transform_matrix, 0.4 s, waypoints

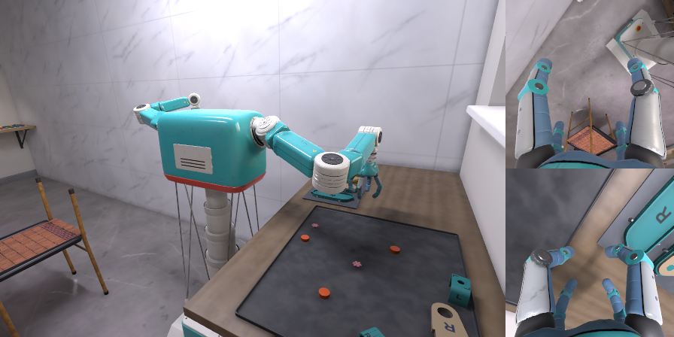R 128 -600 81, 0 0 -100, 98 -19 0, 62, tips 0 -38 123, 38 0 123, 0 38 123, -38 0 123. L 340 376 187, 0 0 -100, 0 -100 0, 126, tips 0 73 123, 73 0 123, 0 -73 123, -73 0 123. Base. Camera -852 -707 509, 81 48 -33, 50 -87 -5
right matrix: 0.186 0.982 0.001 0.128 0.982 -0.186 0.001 -0.600 0.001 0.001 -1.000 0.081; gripper: 0.062; thumb: 0.000 -0.038 0.123; index: 0.038 0.000 0.123; middle: 0.000 0.038 0.123; ring: -0.038 0.000 0.123
left matrix: 1.000 0.000 -0.002 0.340 0.000 -1.000 0.000 0.376 -0.002 0.000 -1.000 0.187; gripper: 0.126; thumb: 0.000 0.073 0.123; index: 0.073 0.000 0.123; middle: 0.000 -0.073 0.123; ring: -0.073 0.000 0.123
base: 0.000 0.000 0.000

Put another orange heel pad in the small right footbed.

right matrix: 0.264 0.965 -0.001 -0.022 0.965 -0.264 -0.001 -0.621 -0.002 0.000 -1.000 0.080; ring: -0.039 0.000 0.123
left matrix: 1.000 0.000 -0.001 0.340 0.000 -1.000 0.000 0.376 -0.001 0.000 -1.000 0.187
